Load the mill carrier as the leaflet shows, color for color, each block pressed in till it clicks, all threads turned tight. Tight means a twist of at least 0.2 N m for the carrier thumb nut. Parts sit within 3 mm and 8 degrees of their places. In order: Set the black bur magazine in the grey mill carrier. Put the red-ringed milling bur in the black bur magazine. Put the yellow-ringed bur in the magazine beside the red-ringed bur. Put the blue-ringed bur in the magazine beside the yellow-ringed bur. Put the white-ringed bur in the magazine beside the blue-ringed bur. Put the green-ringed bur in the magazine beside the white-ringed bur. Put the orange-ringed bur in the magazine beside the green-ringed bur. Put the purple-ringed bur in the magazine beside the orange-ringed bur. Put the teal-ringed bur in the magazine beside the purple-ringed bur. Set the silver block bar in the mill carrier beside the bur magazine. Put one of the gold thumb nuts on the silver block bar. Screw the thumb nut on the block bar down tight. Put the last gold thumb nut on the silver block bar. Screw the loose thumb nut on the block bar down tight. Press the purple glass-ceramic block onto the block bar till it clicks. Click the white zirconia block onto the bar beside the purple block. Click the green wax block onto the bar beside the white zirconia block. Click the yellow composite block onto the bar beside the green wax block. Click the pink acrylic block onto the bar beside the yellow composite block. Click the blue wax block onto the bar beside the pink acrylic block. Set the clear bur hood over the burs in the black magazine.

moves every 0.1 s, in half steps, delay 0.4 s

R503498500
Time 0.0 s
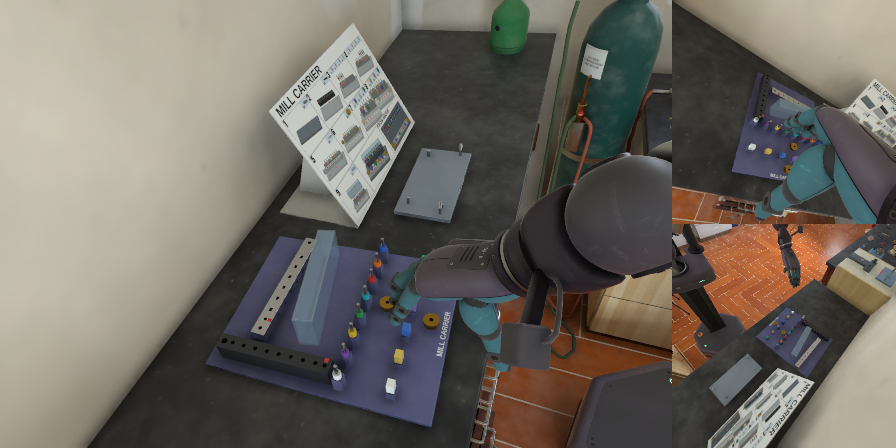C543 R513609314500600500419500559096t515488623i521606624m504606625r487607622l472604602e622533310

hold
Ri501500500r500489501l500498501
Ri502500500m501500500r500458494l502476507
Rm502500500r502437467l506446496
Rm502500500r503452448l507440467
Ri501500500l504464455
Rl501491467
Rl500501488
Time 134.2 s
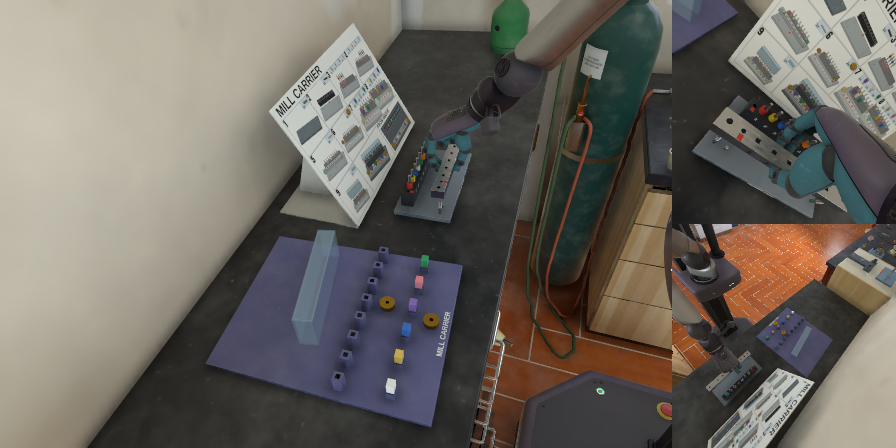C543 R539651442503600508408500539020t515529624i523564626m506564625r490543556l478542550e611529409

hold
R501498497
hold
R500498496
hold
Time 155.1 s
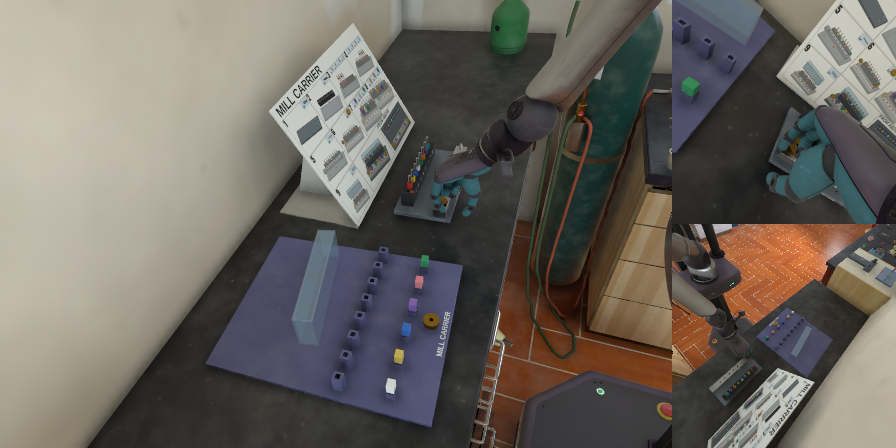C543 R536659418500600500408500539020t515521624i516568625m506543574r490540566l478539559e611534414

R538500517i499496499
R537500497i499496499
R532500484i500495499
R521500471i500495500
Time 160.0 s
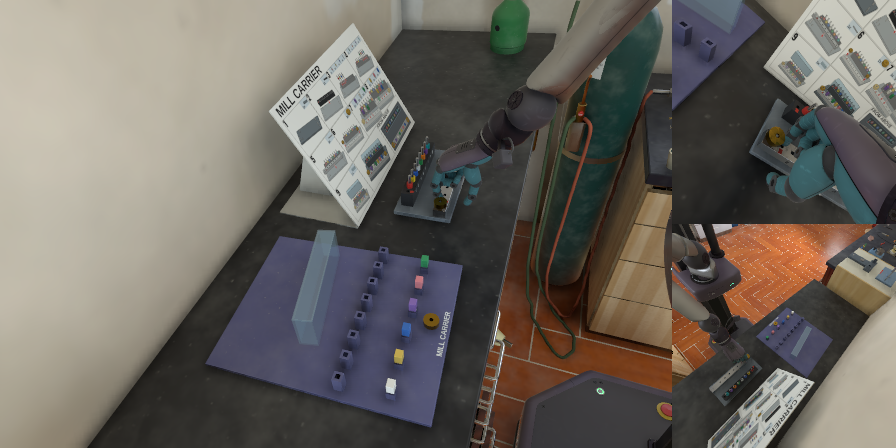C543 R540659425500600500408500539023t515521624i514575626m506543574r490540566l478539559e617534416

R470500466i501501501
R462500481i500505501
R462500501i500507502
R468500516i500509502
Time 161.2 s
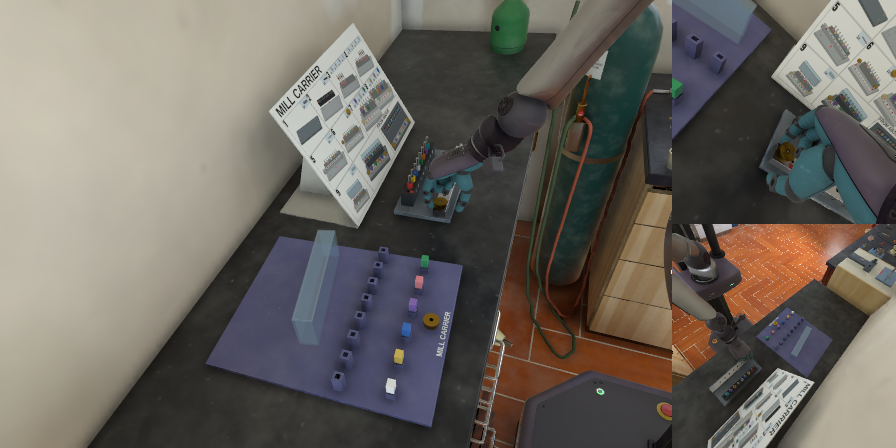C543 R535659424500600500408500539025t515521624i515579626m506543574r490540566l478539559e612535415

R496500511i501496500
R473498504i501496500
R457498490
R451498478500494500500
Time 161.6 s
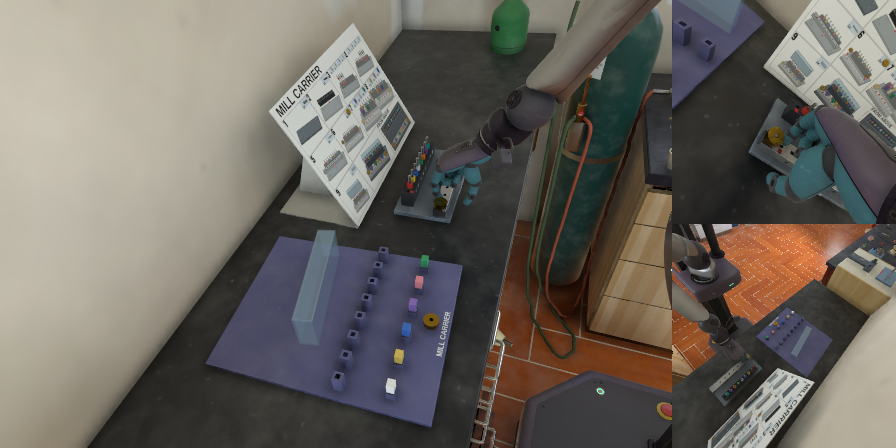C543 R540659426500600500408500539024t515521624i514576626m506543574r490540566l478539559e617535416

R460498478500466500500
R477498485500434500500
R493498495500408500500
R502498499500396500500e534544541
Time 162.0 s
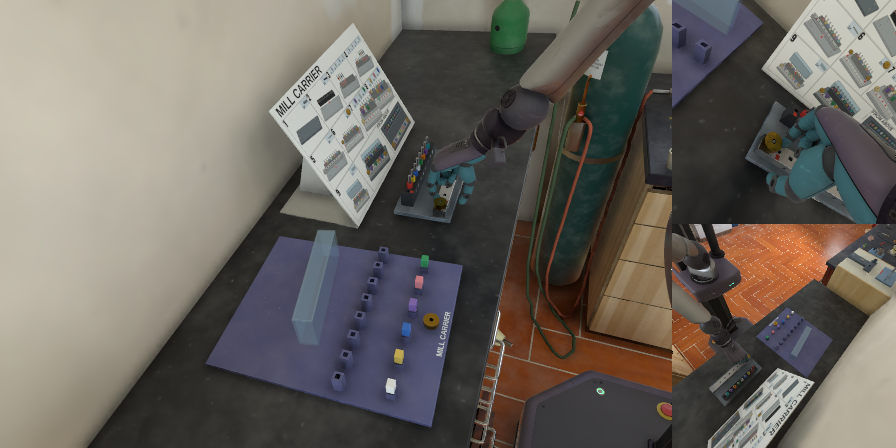C543 R535659426500600500408500538022t515521624i515572626m506543574r490540566l478539559e612535415

R504500500501390502500
R504500500501394502500
R504500500501420502500
R504498500500452500500
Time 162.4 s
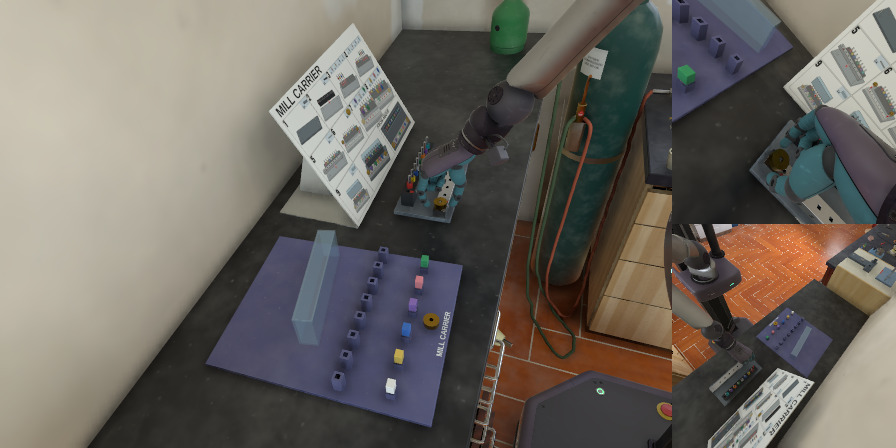C543 R531659424500600500400500500022t515521624i515572626m506543574r490540566l478539559e614539419

hold
R502498499
hold
hold
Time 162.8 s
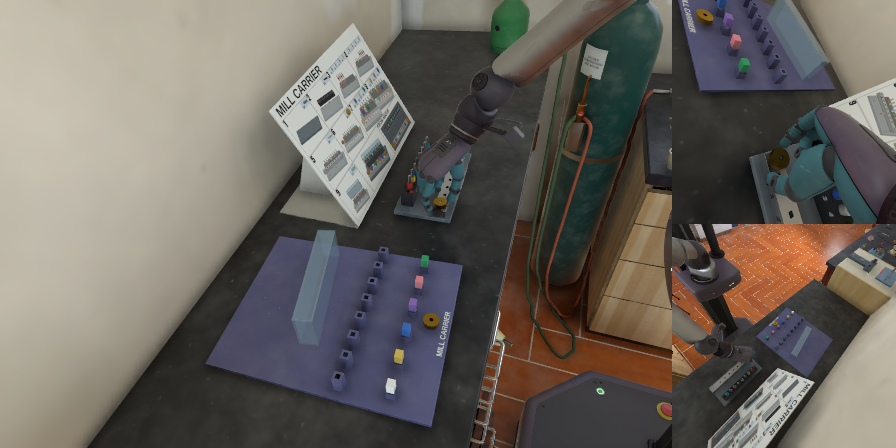C543 R532659424500600501411500455022t515521624i515572626m506543574r490540566l478539559e615545424

R501498497
R502496495
hold
hold
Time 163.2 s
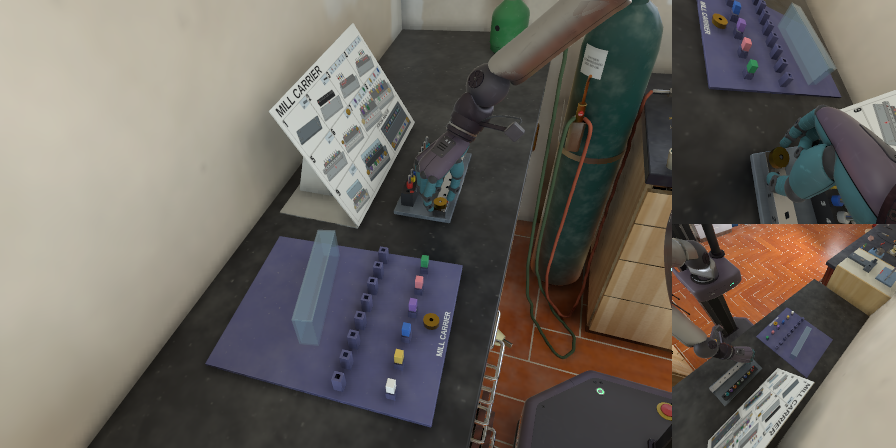C543 R532659424500600500412500452022t515521624i515572626m506543574r490540566l478539559e615546424

hold
R501498497
hold
hold
Rt500505500i500494500
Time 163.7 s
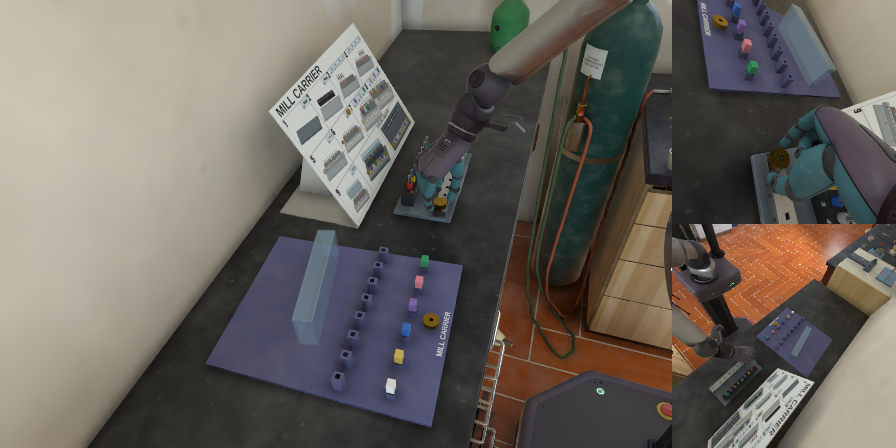C543 R532658424500600500412500452022t515521624i515572626m506543574r490540566l478539559e615545424

hold
Rt500505500i500493500
Rt500505500i500494500
Rt500505500i500498500
Rt500501500i500496499
R502498499t501513496i502483495m500500498r500500499l500500499
Rt502526490i505471488m500500497r500500497l501500497
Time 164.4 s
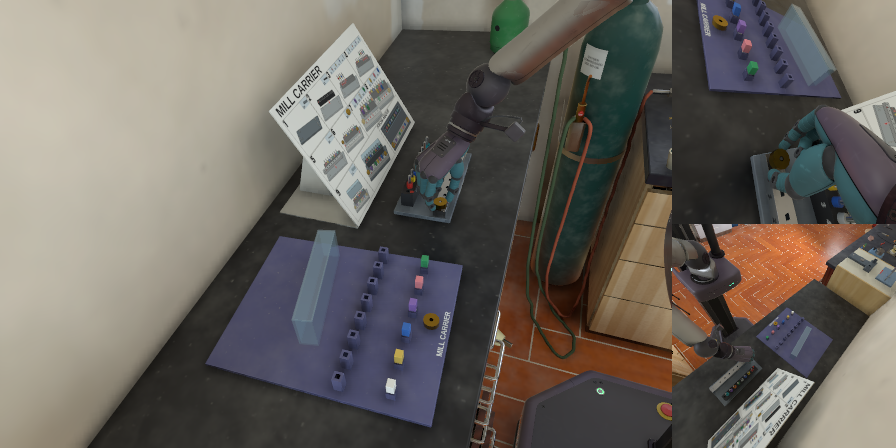C543 R532658424500600500412500452014t515526625i515566626m506543574r490540566l478539559e615545424

Rt503534485i507464482m500500497
Ri506465483m500500497r500500497l501501497
Rt505533486m500500497r500500497
Ri506465483m500500497l500500498
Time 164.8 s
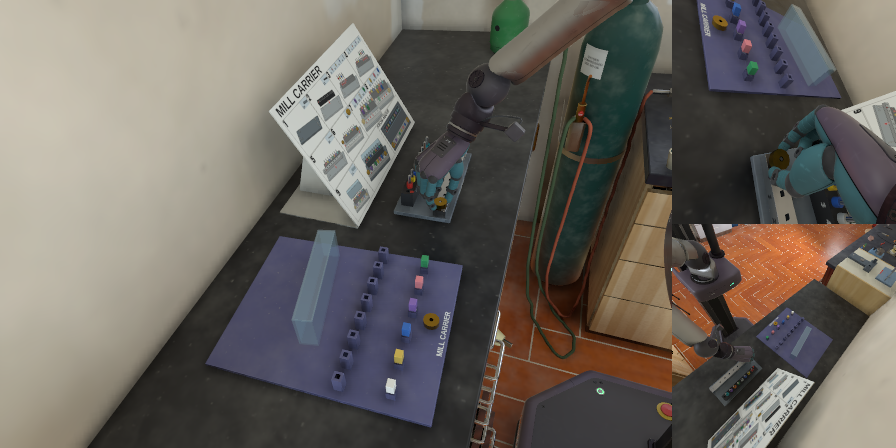C543 R532658424500600500412500452010t515529624i515564626m506543572r490540565l479539558e615545424

Rm500500497r500500497l500500498
hold
Rm500500497r500501497l500501498
hold
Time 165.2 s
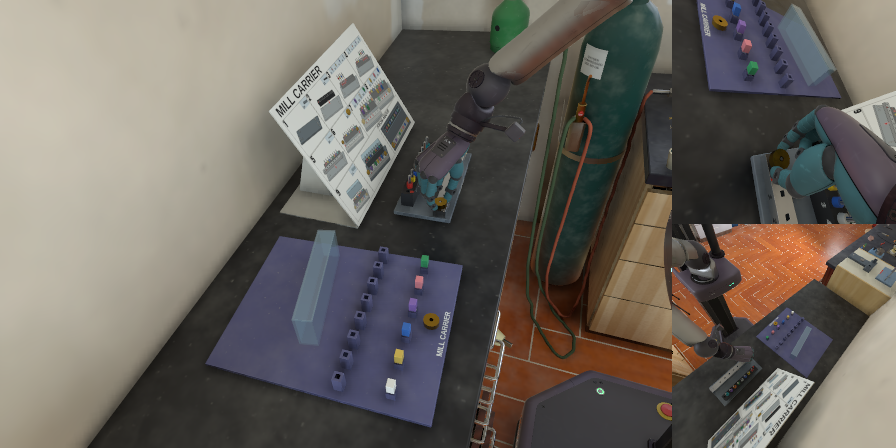C543 R532658424500600500412500452009t514530624i516563626m507544569r490540561l479540555e615545424

Rt507533485m500500497r500501498l500501498
hold
R502498499500506500500
R502498499500518500500t506533486m500501499r500502499
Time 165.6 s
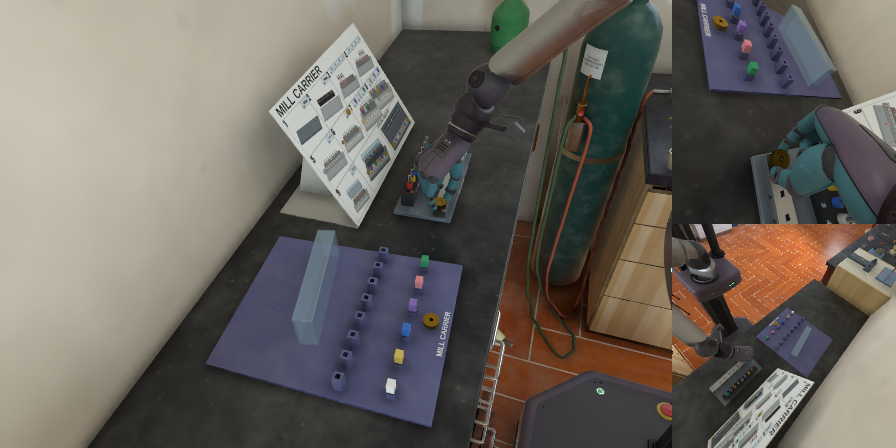C543 R532658424500600500412500452009t513529624i515563625m507544565r490541558l478541553e615545424

R504498498500528500500
R504498498500534500500
R504498498500530500500
hold
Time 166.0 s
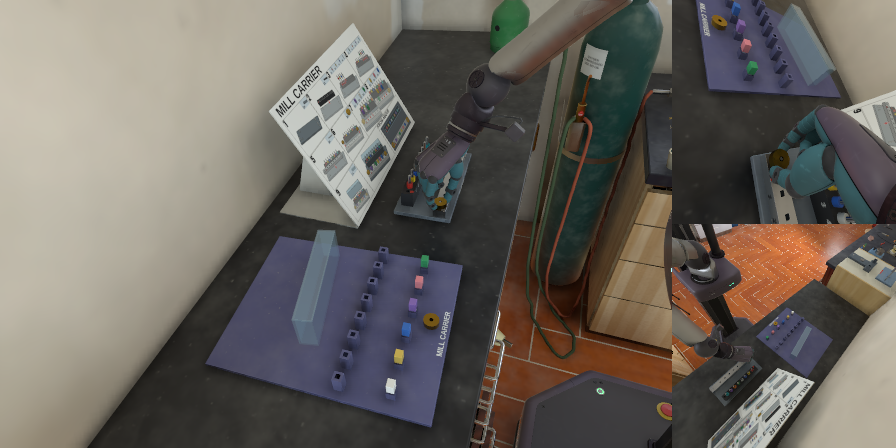C543 R532658424500600500411500454009t515530624i515563625m507544563r490542556l478542551e615545424

hold
hold
R504498498500502500500
hold
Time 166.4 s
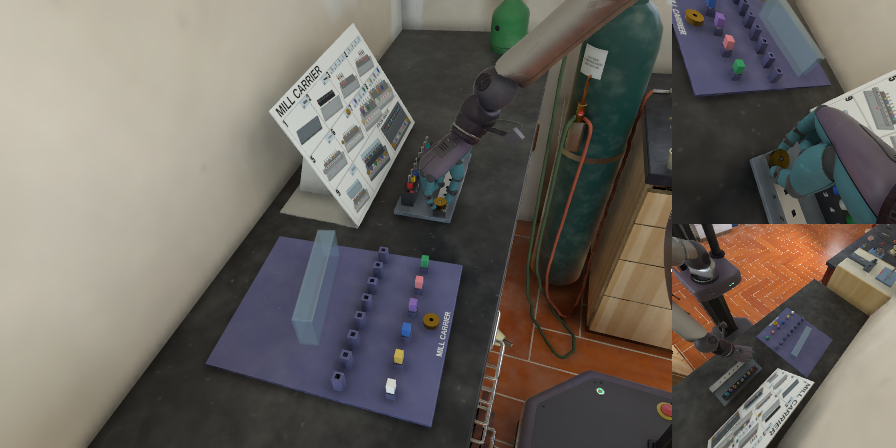C543 R532658424500600500405500469009t514530624i515563625m507545563r490543556l478542551e616543422

hold
R502498499500516500500
R502498499500532500500
R503498496500546500500
R504498498500552500500
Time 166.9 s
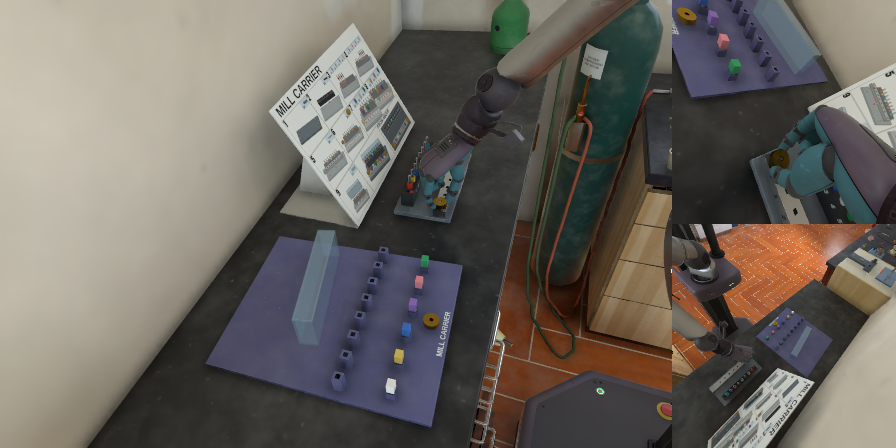C543 R532658424500600500404500470009t514530624i515563625m507545563r490543556l478542551e616543422

R504498498502554499500
R504498498502554499500
R504498498502554499500
R504498498500554500500
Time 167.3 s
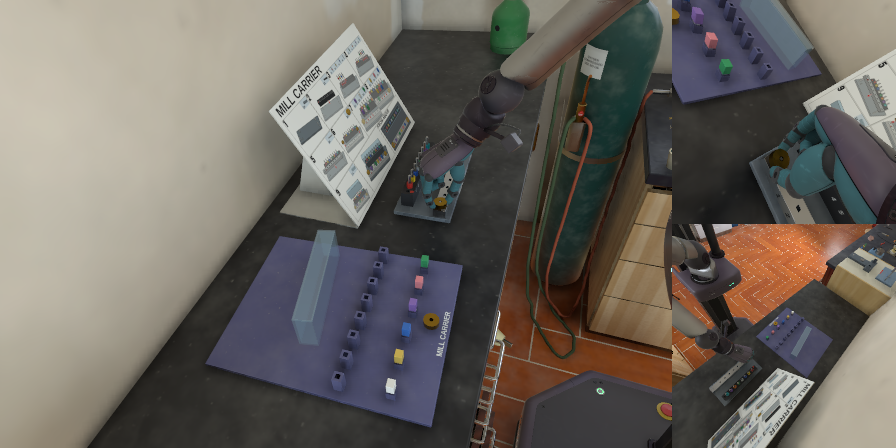C543 R532658424500600500401500486009t514530624i515563625m507545563r490543556l478542551e616540420

R504498498500554500500
R504498498500554500500e469482478
R503498496500554500500
R504498498500554500500
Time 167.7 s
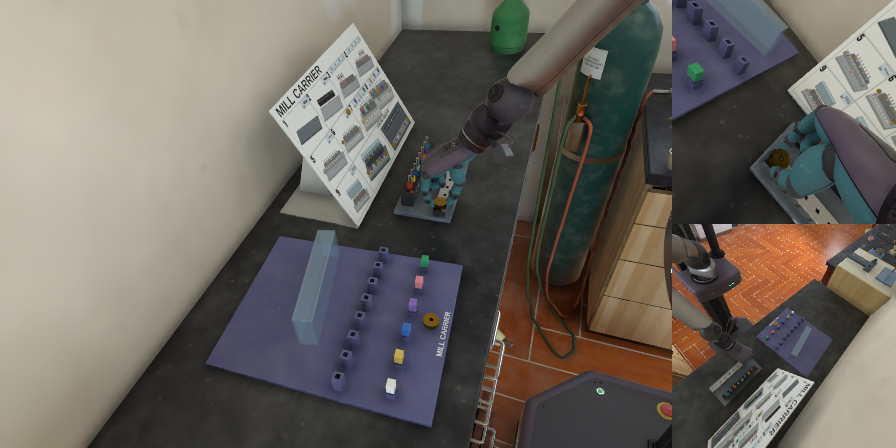C543 R532658424500600500401500514009t514530624i515563625m507545563r490543556l478542551e612536417

R504498498500554500500t507533486i507466484
R503498496500554500500
R503498496502554499500
R503498496500554500500
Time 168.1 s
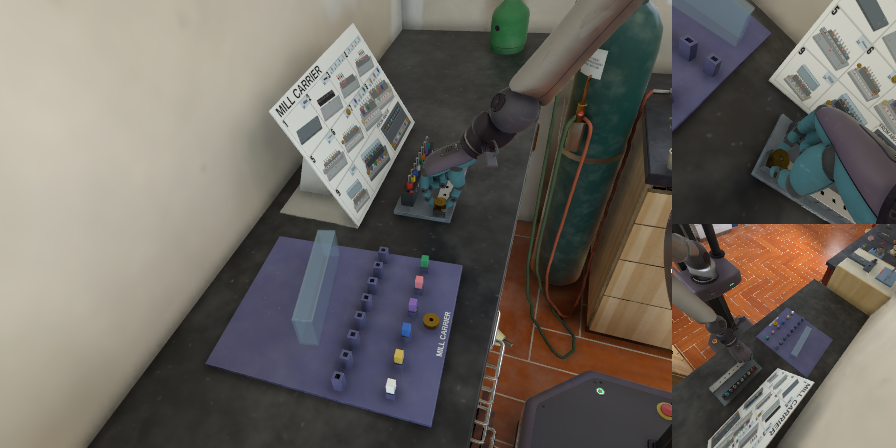C543 R532658424499600500409500542009t514530624i515563625m507545563r490543556l478542551e608534414

R503498496499554498500
R503498496499554498500e458498479
R503498496500554500500
R503498496500554500500
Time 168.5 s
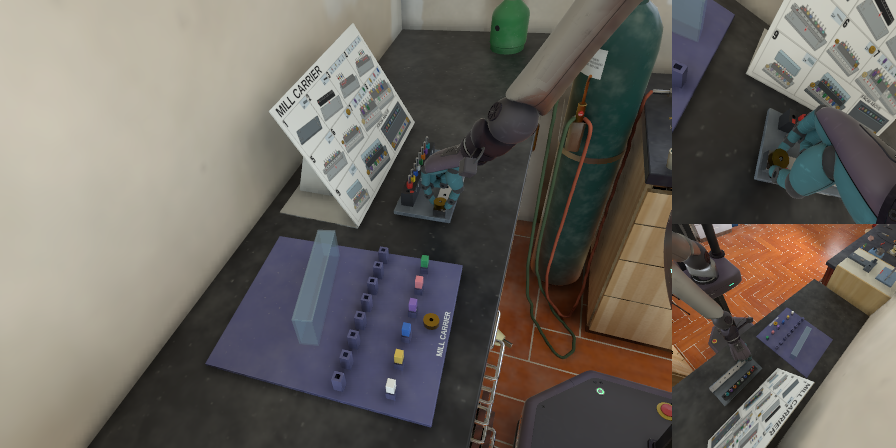C543 R532658424499600500425499566009t516530624i515563626m507545563r490543556l478542551e601532410

R503498496500554500500
R500498496499554498500
R500498496499554498500
R500498496500554500500
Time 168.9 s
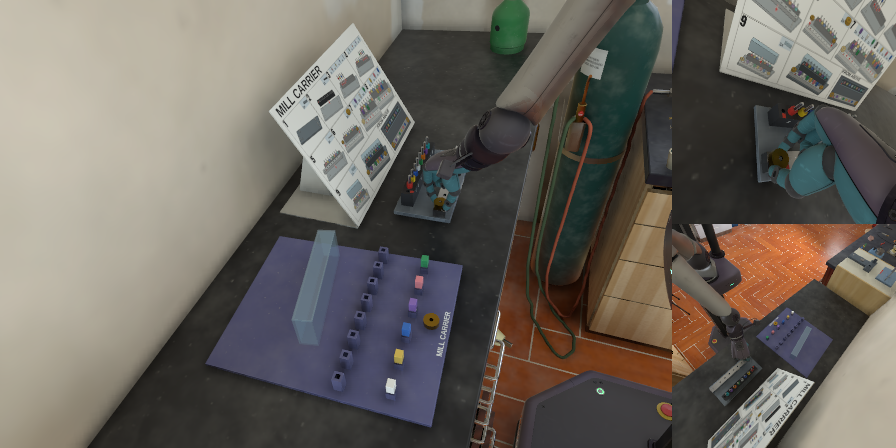C543 R532658424499600500447500584009t516530624i515563626m507545563r490543556l478542551e595532407

R500498496500554500500
R500498496500554500500
R500498496500554500500
R500498496500554500500e471520505
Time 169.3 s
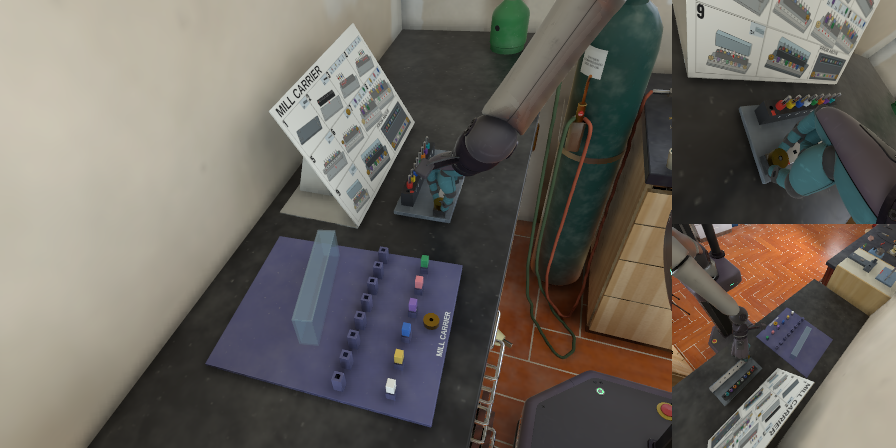C543 R532658424500600500473500596009t516530624i515563626m507545563r490543556l478542551e589533405

R500498496500554500500
R501498497500554500500
R501498497498554501500
R499498498498552501500t503533485i507466483
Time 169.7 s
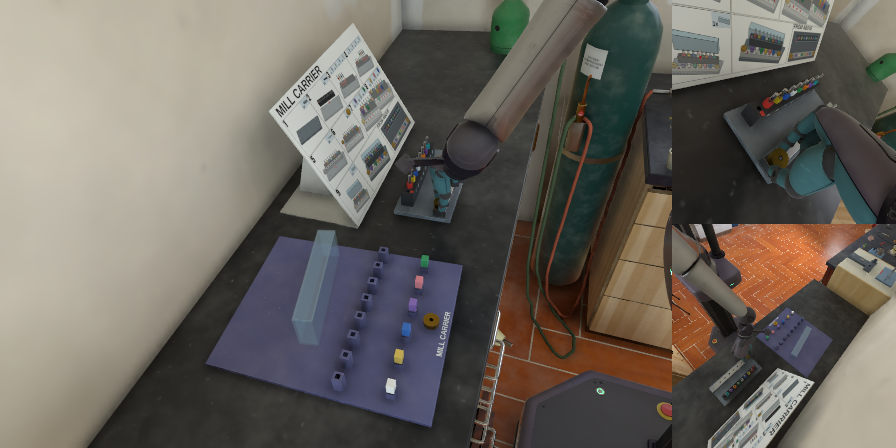C543 R532658424499600501501499600009t517530624i515563626m507545563r490543556l478542551e585535404

R499498498498538501500
hold
hold
hold
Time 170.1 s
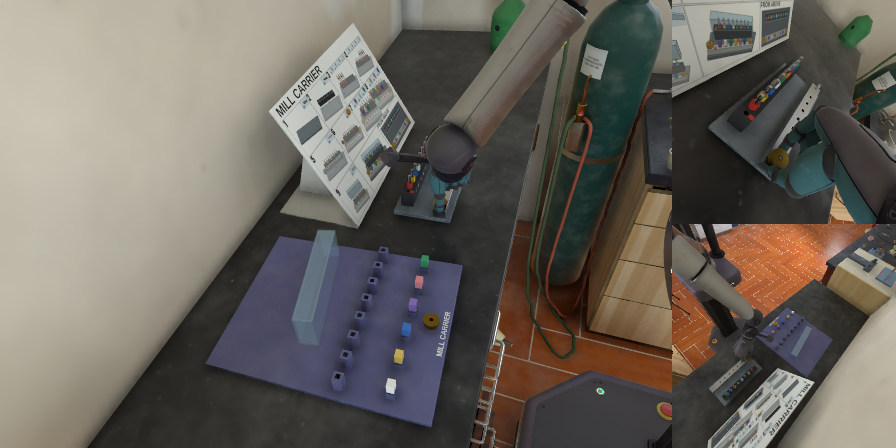C543 R532658424499600501530500596009t517530624i515563626m507545563r490543556l478542551e581538405

hold
R501498497500500500500t504525491i505473489
Rt501509498i501490498
Rt500499500i500501500
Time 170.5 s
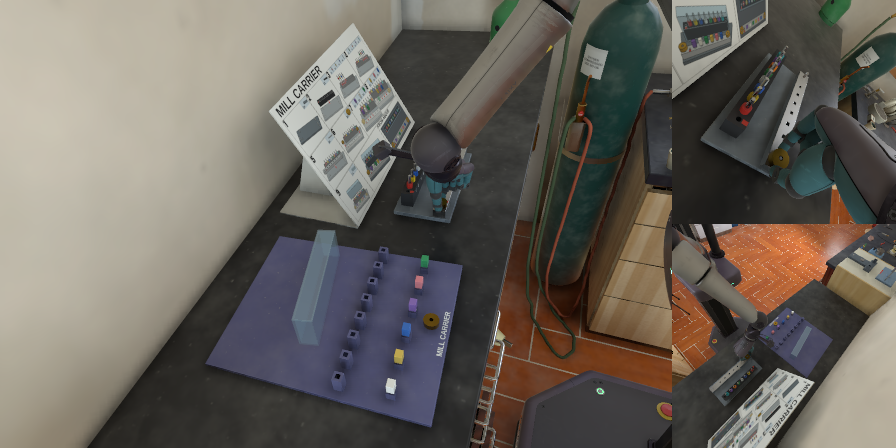C543 R532659424499600500542500591009t515530624i515563626m507545563r490543556l478542551e580540406

Rt500497500i500503500
Rt500495499i500504499
R502498499t500491500i500508499m500499505r500500503l500499501
Rt500494500m500498507r500499504l501498505
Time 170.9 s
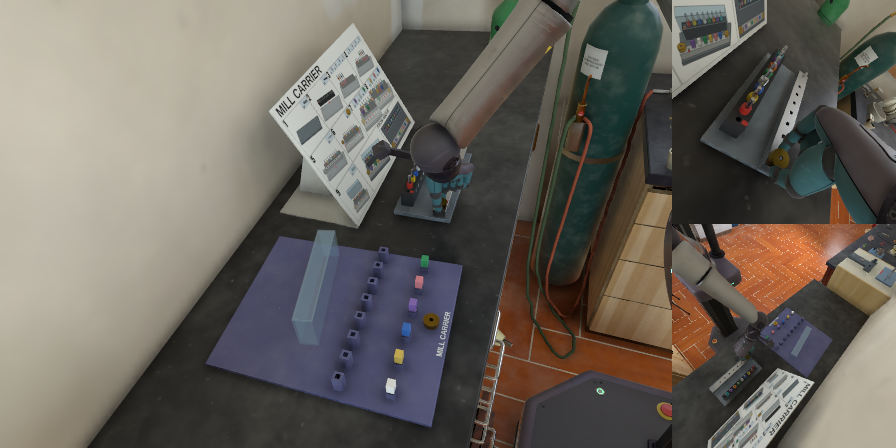C543 R532658424500600500542500591011t515529624i515565626m507545563r490543556l478542551e579540405

Ri500503500m500499508r500498507l500499504
R503498501500496500500m499500506l500499502
R502498499500470500500m499501504r499500503l500500502
R502498499500440500500i500499500r500500502
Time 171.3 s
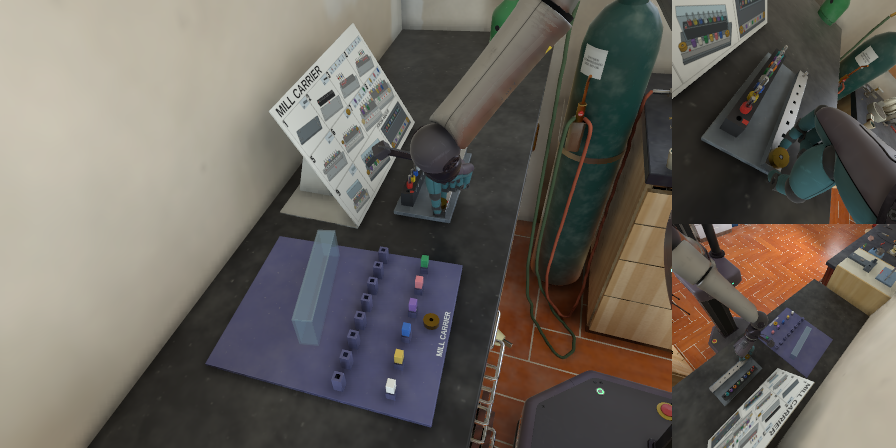C543 R532658424500600500542500591022t515521624i515573625m507543567r490542559l478540553e580540405

R503498501500414500500r500500502
R503498501500402500500m500500501l500500502
R502498499500398500500r500499501
R501500497500396500500e560474508
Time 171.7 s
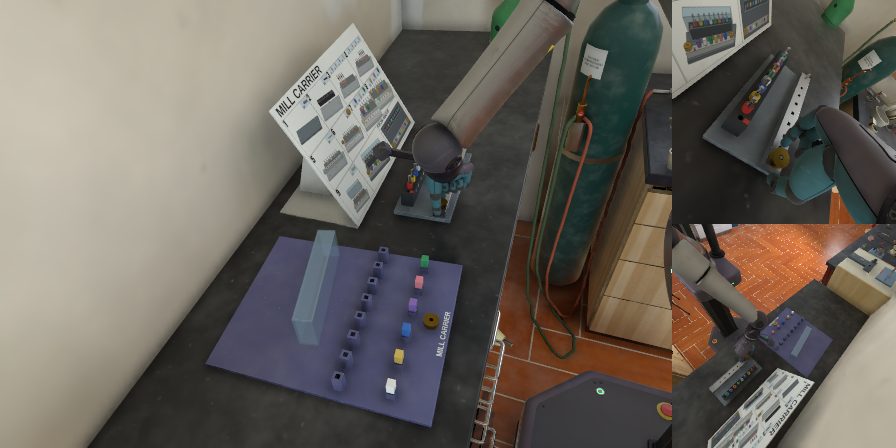C543 R531658424500600500531500595023t515521624i515573625m506543573r490541564l478540557e581538405

R503500496500396500500l501500501
R504500498500396500500
R505498497500394500500e575494530
R505498497498394501500l500499501
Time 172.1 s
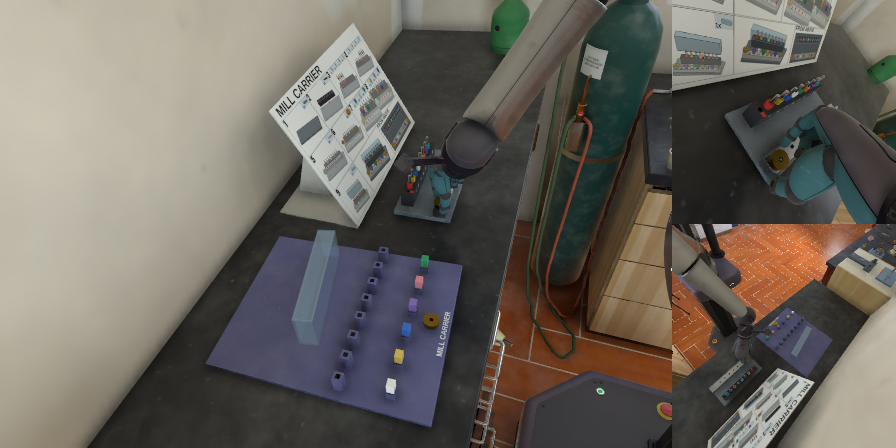C543 R531658424500600500479500598023t515521624i515573625m506543574r490540566l478540558e588533405

R505498497498394501500
R504500498498396501500
R504500498501396502500
R503498501501396502500
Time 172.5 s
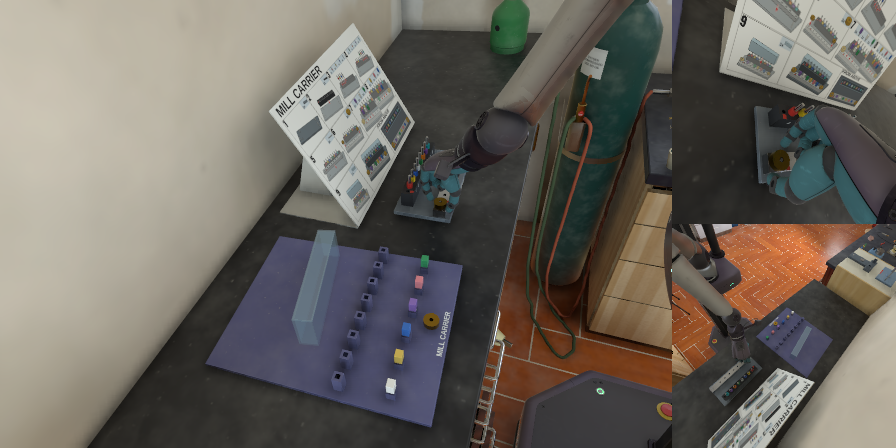C543 R531658424500600500430500572023t515521624i515573625m506543574r490540566l479539559e599531408

R504498503501396502500
R504498503498396501500
R504498503498396501500e525552541
R504498503498400501500
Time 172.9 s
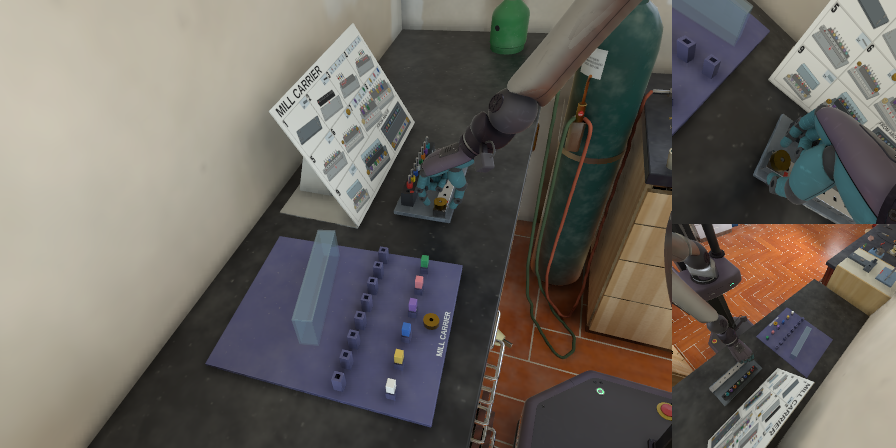C543 R531658423501600500403500524023t515521624i515573625m506543574r490540566l479539560e610535415

R504498503498426501500
hold
hold
hold
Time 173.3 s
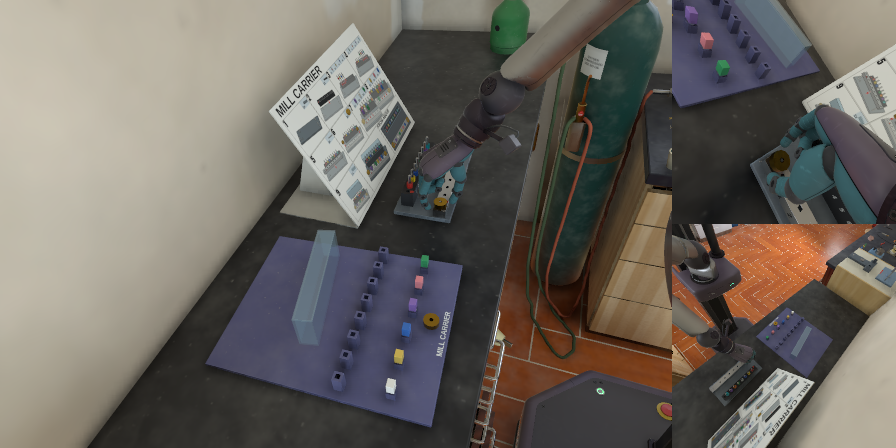C543 R532658424501600500405501470023t515521624i515573625m506543574r490540566l479539560e615542422

hold
hold
hold
hold
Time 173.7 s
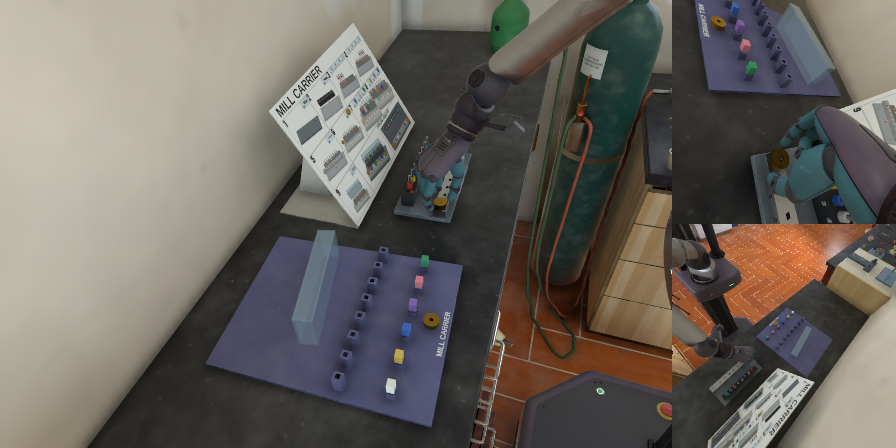C543 R532658424500600500412500452023t515521624i515573625m506543574r490540566l479539560e615545423

Rt500504500i500495500
R503498496
Ri500495500
Rt500503501i500495500
Ri500495500
Rt500504500i500495500
Rt500505500i500500499
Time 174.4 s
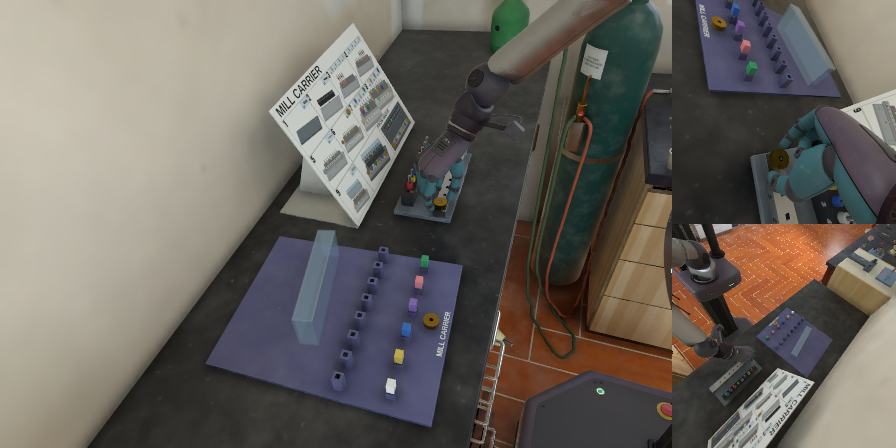C543 R532658424500600499412500452017t515524624i515569625m506543574r490540566l479539560e615545423

Rt500505500
Rt501506498i501491498l500500499
R502498499501502502500t501518494i503477494m500500497r500501498l501501498
R501498497500516500500t503530487i506466486r500500497l501500497
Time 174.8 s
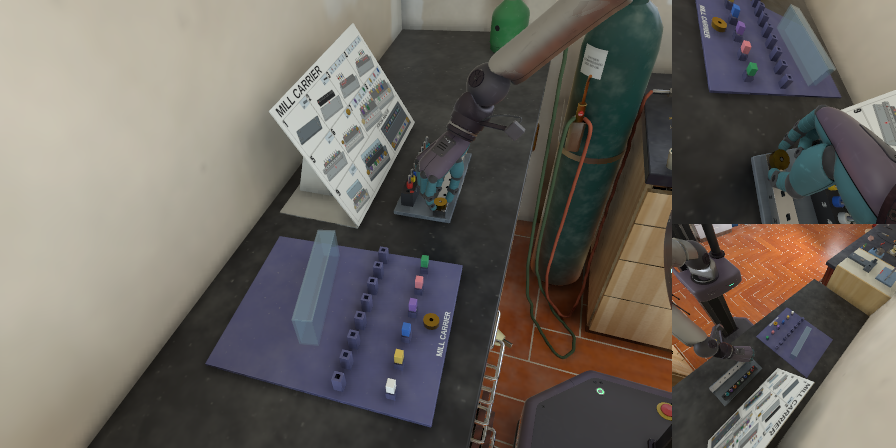C543 R532658424500600499412500452012t515527625i515566626m506543574r490540566l479539560e615545423

R502498499500532500500t504533486i507465484m500500497r500500497l501500497
R502498499502546499500m500500497r500500497
R502498499502552499500m500500497r500500497l501500497
R502498499502554499500t504533486m500500497r500500497
R502498499500554500500m500500497r500500497l500500498
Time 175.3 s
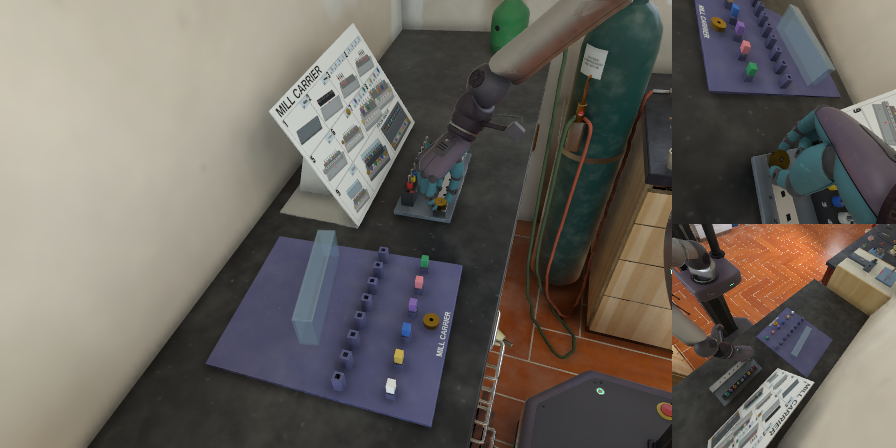C543 R532658424500600499410500456009t515530624i515564625m506543571r490540563l479539557e616544423

R503498501500556500500t505527490i505473489m500500497r500501497l500500498
R503498501500556500500t505519494i503481493m500500497l500501498
R503498501502556499500t505515496i503484495m500500497r499501498
R504500500502554499500t505519494i504480493m500501498r499501499l500501499
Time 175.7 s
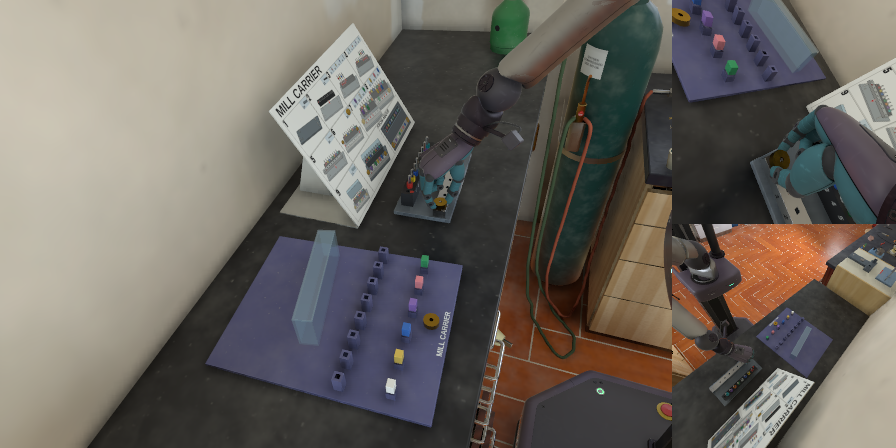C543 R532658423500600500402500481009t513530624i515563625m506544567r491540560l480539554e615540420

R504500498502554499500t504518495i503482494r500501499l500501499
R504500498500556500500m500501499r500501499
R504498498500556500500t505521493i502478492r500502499l500501499e463480476
R504500498500556500500t507524491i503475490
